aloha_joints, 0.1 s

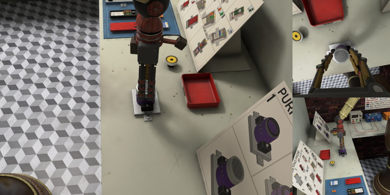R joints -17 35 44 61 0 40 -163, 661 194 78, -1 0 -100, -1 -100 0, 64. Torso joints 382. Camera 685 -404 703, -3 66 -75, 100 7 2
[-0.296, 0.612, 0.767, 1.060, 0.006, 0.701, -2.845, 0.49, 0.382]

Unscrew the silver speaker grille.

[-0.297, 0.604, 0.779, 1.057, 0.005, 0.702, -2.843, 0.52, 0.382]
